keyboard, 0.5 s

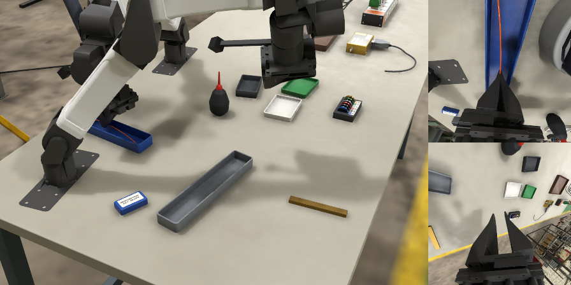R 103 476 923, 15 84 52, 0 -53 85, 20. L -262 624 1003, 4 100 -8, 62 4 78, 0. Camera 648, 0 56 83, 100 1 0

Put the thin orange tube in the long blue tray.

L> d2 f7 s1 z15
